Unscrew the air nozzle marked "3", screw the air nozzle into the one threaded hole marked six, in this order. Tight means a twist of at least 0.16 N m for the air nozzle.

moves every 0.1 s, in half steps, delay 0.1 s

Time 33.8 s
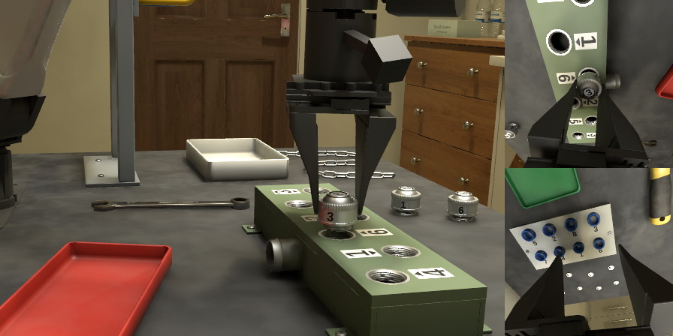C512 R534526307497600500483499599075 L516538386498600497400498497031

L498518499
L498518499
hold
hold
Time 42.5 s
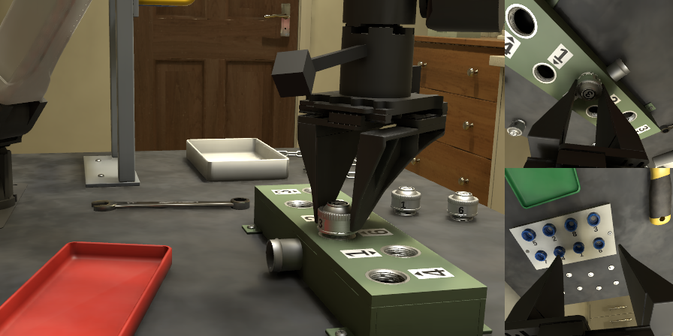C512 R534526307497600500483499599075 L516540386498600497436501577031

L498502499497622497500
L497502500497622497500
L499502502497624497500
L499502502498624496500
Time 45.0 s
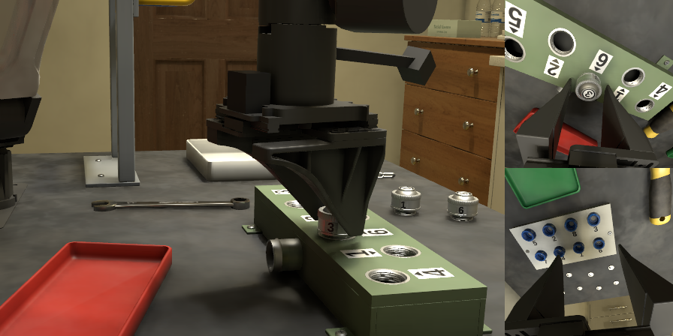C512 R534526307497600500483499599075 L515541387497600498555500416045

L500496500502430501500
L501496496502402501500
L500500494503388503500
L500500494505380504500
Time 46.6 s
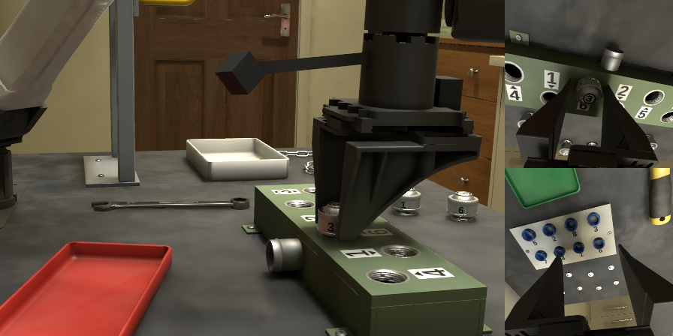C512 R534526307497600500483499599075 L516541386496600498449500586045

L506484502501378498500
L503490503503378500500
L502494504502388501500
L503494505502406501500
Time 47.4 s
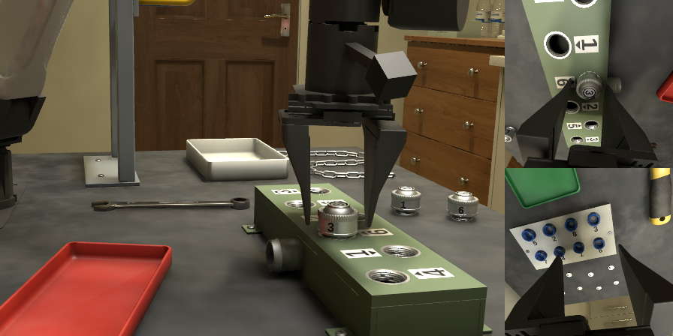C512 R534526307497600500483499599075 L517540386497600498400497495045

L500494500498498499482
hold
hold
L498492499500500497492
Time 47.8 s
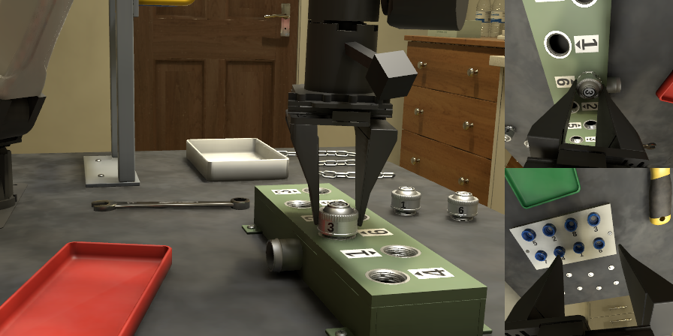C512 R534526307497600500483499599075 L517540386497600498400496495031

hold
hold
L500494500498512496504
L500496500498538496500
L497496497497570497500
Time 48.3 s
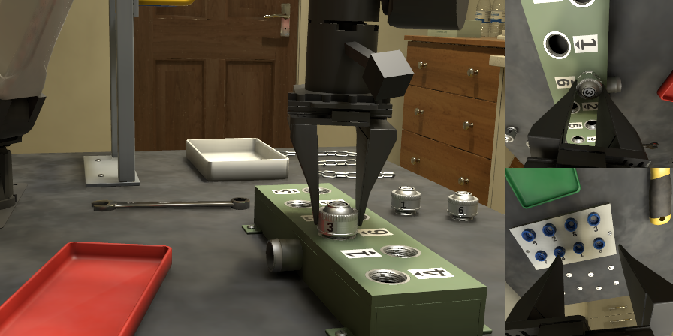C512 R534526307497600500483499599075 L517540386498600497400498504031

L498498496497600497500
L498500496497618497500
L498502499497626497500
L497504500497624497500
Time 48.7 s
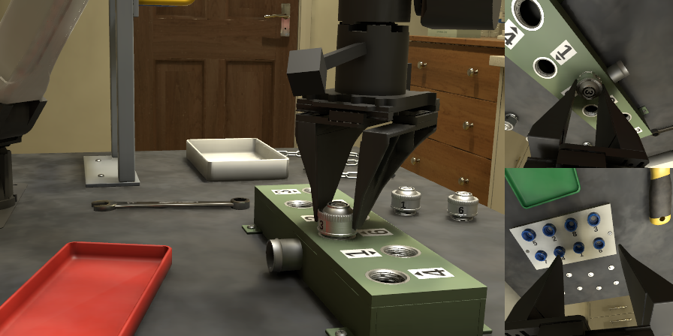C512 R534526307497600500483499599075 L516540386498600497428500570031

L497504500497624497500
L496506502497624497500
L496506502498624499500
L495506503498624499500
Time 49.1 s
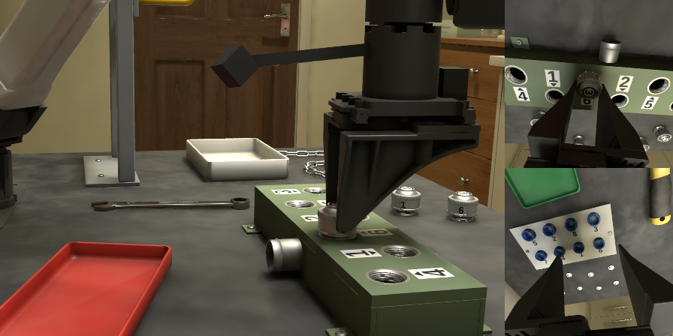C512 R534526307497600500483499599075 L516540385499600497503503600031

L495506503498626499500
L495506503498624499500
L496506505501624498500
L495506506501624498500
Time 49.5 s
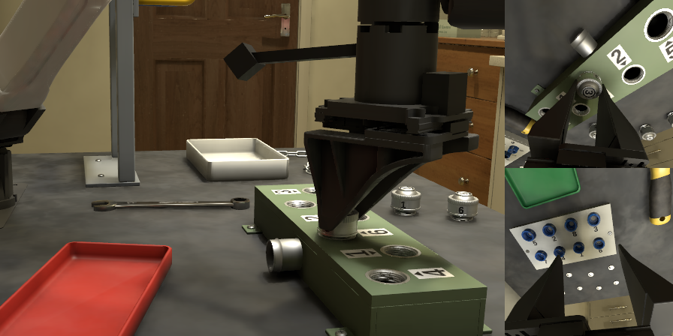C512 R534526307497600500483499599075 L516540385498600496576504564031

L495506506501624498500
L496506507500622497500
L498506506500624497500
L498506506501622496500
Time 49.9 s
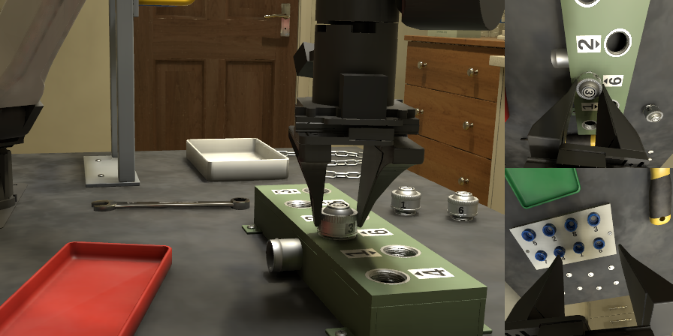C512 R534526307497600500483499599075 L515540386497600496599502486031

L499506507501622496500
L500506506501610496500
L499504504500592497500
L499504502501564498500
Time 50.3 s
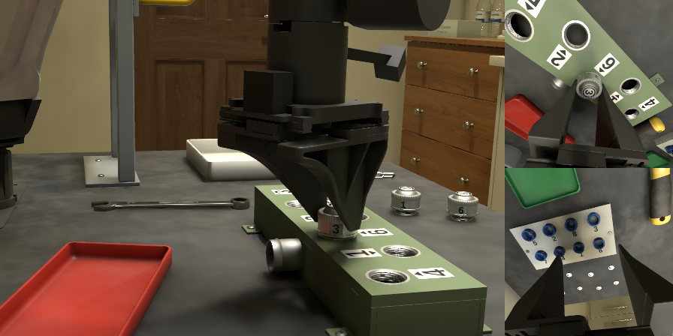C512 R534526307497600500483499599075 L516541387497600497564499423031

L497504500501534498500
L499504502
hold
hold
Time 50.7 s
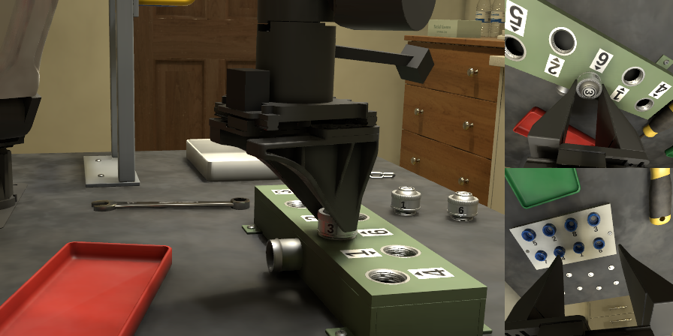C512 R534526307497600500483499599075 L515541387497600497553499415031

L499504502501504498514
hold
hold
hold
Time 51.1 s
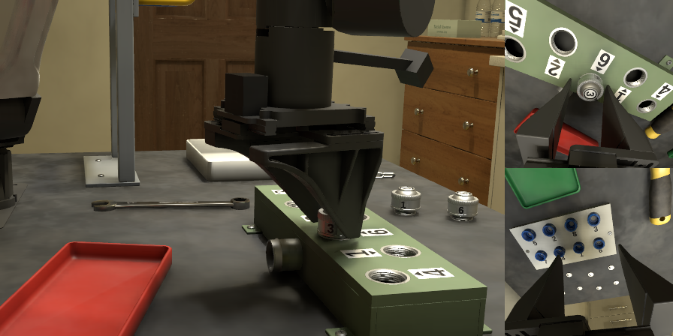C512 R534526307497600500483499599075 L515542387497600498553500415045

L502496501501488498500
L503494500503462500500
L504492498503430500500
L504494495502404501500
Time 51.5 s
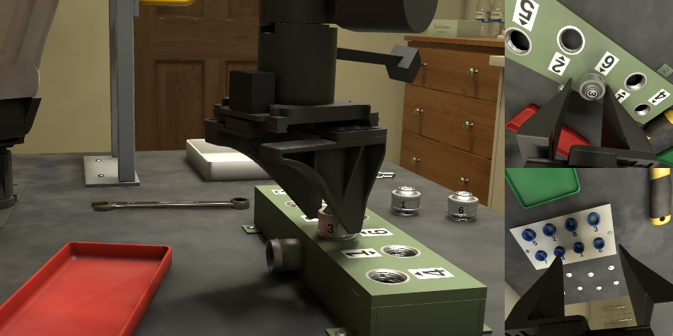C512 R534526307497600500483499598075 L515540387497600497571500430045

L500500497503386503500
L498502496505378504500
L497502495506378505500
L500500497505380504500
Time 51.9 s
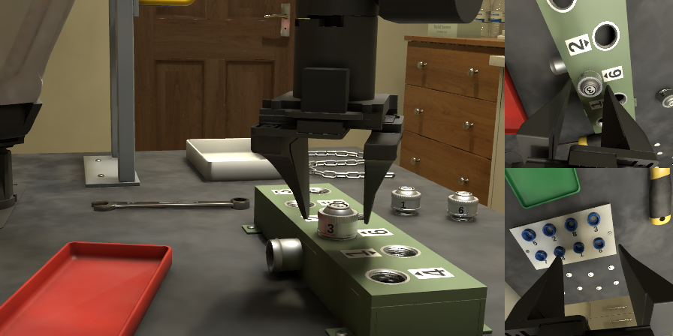C512 R534526307497600500483499599075 L515539386498600497599503513045

L502500501505378504500
L503502503505378504500
L504504501505376504500
L504504501505376504500
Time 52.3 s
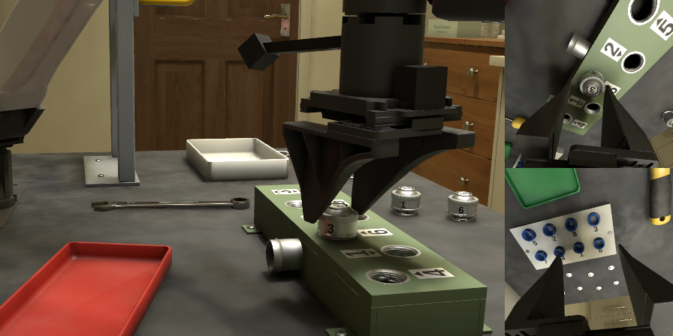C512 R534526307497600500483499599075 L515539386498600497566504575045

L506502500505378504500
L507502501505376504500
L507504501503376503500
L505502504503378503500
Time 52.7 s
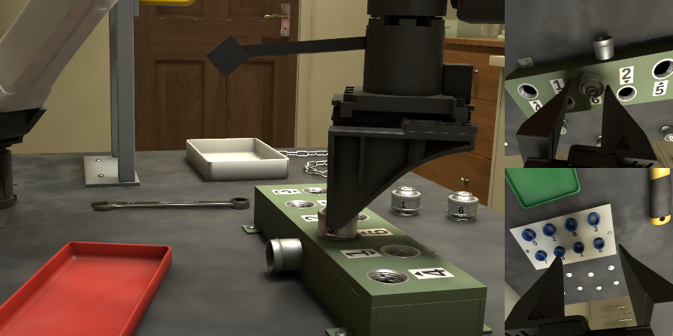C512 R534526307497600500483499599075 L516540385497600497488502599045

L502494504503378503500
L506488502503376500500
L506486502503378500500
L505488504503378500500
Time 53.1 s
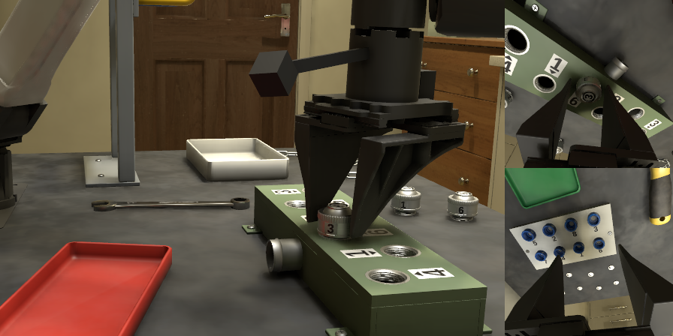C512 R534526307497600500483499599075 L516540385496600497413498550045

L503492505503390500500
L502496507503406500500
L502496507501434498500
L502494504501468498500
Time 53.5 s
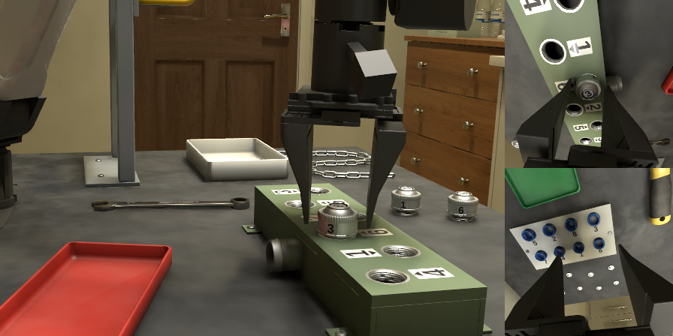C512 R534526307497600500483499599075 L516540386497600497400497499045

hold
hold
L500492500500500497482
hold
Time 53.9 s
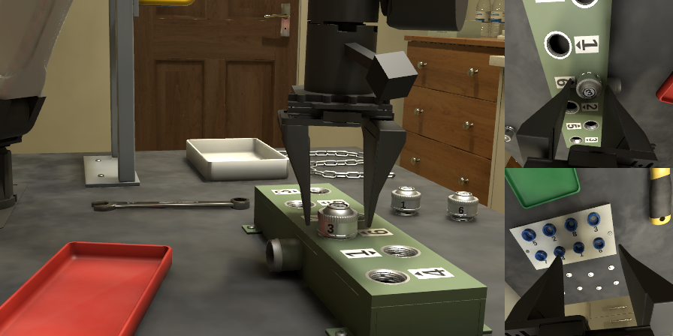C512 R534526307497600500483499599075 L517540386497600498400497495034

hold
L500492500500500497492
hold
hold
L501494498500514497504
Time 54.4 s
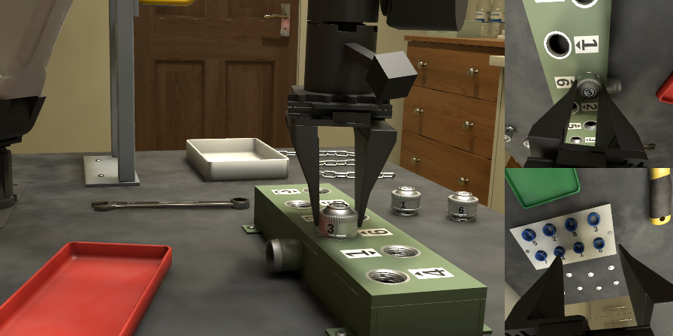C512 R534526307497600500483499599075 L516540386497600498400497495031

L501496498498538496500
L500496497497572497500
L500498497497600497500
L500500497497618497500
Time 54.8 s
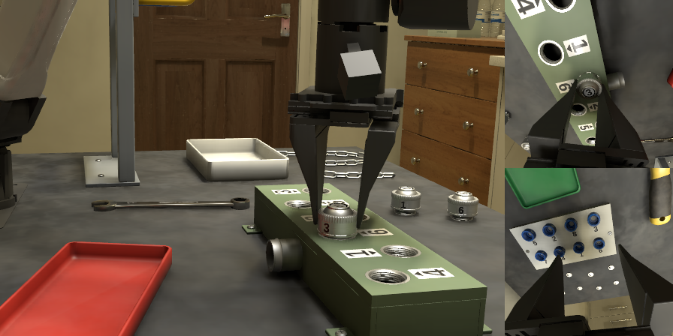C512 R534526307497600500483499599075 L517540386498600498406499535031

L498502499497622497500
L500502500497622497500
L500504500497624497500
L499504502497622497500
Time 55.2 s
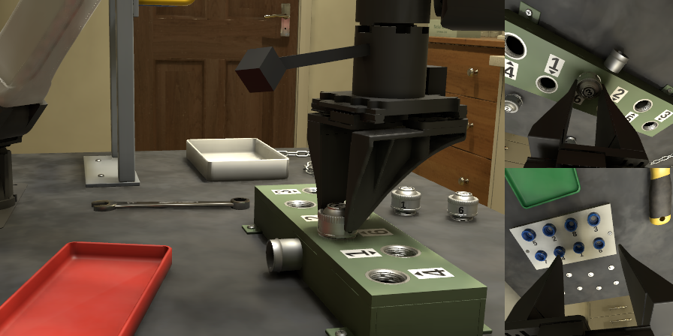C512 R534526307497600500483499599075 L516540385498600497463502593031

L496506502497622497500
L496506502497622497500
L497506503498624499500
L497506503498624499500
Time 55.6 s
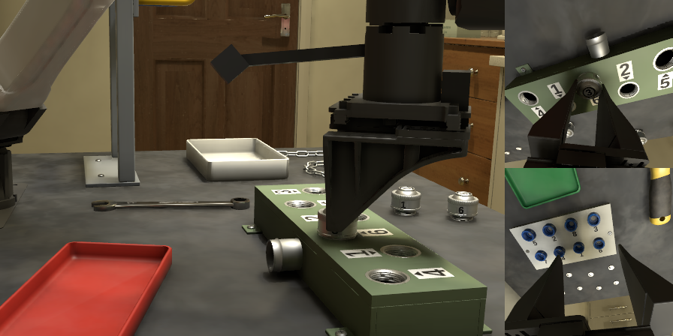C512 R534526307497600500483499599075 L516540386498600496543504590031

L497506503500626497500
L496506505500624497500
L498506506501622498500
L498506506501622498500
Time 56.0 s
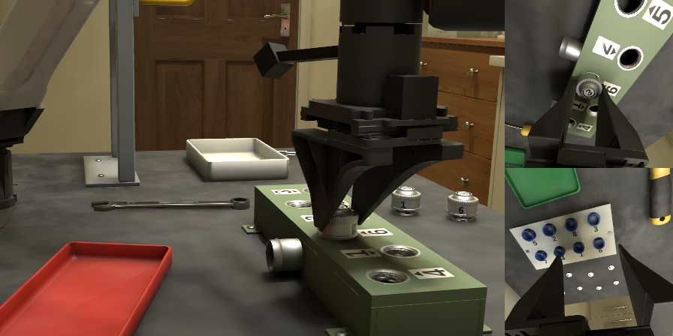C512 R534526307497600500483499599075 L515540386497600497598503519031

L499506504500624497500
L499506504498624496500
L499506504498624496500
L500506503500612497500
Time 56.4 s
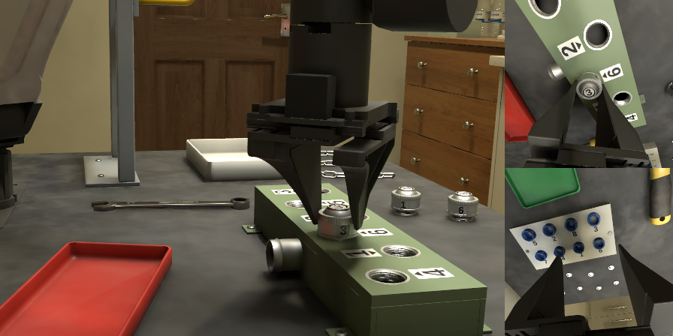C512 R534526307497600500483499599075 L515541386497600497585501448031

L500504503500592497500
L500504500500564497500
L498504499498534499500
L498504499500512500500
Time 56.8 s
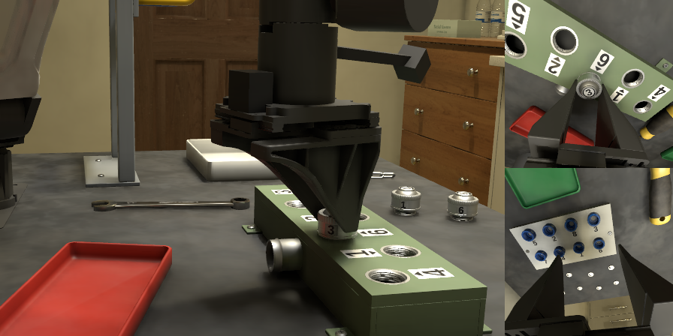C512 R534526307497600500483499599075 L516541387497600498553499415031

hold
hold
L500502500500502500514
hold
hold
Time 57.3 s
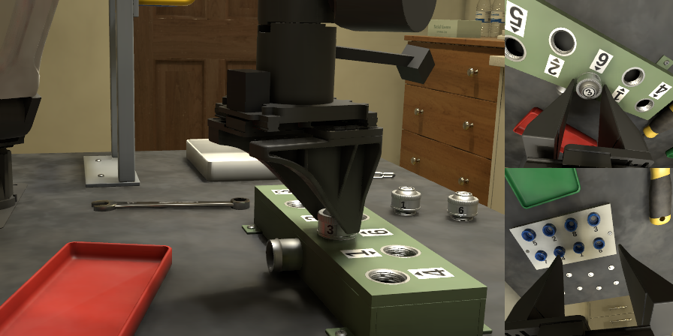C512 R534526307497600500483499599075 L516541387497600498553500415045

hold
L500502500500490500500
L500500500502464501500
L500498500502430501500
L501498496503404503500
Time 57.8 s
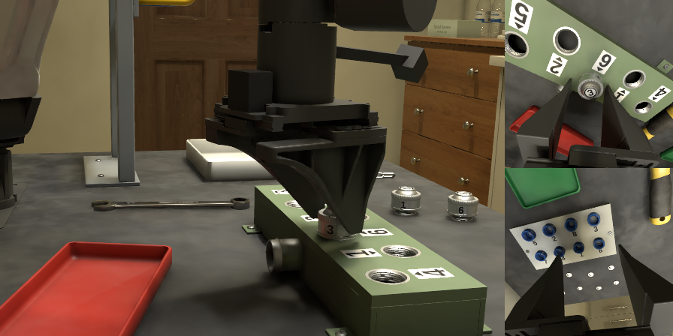C512 R534526307497600500483499599075 L515540387497600498566500425045

L500500494503386503500
L500500494505380504500
L497500495505380504500
L498500496505378504500
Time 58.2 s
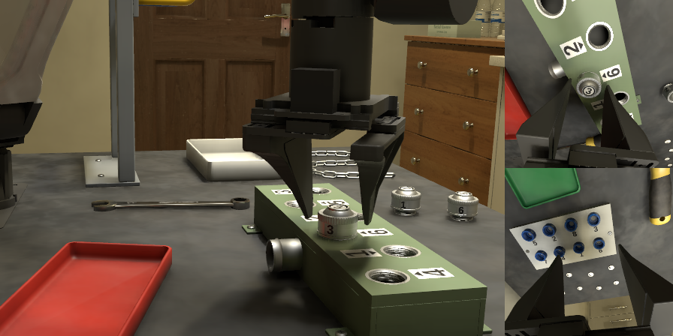C512 R534526307497600500483499599075 L515539386498600497600502491045

L502502501505376504500
L504502501505378504500
L504504501503378503500
L504504501503378503500
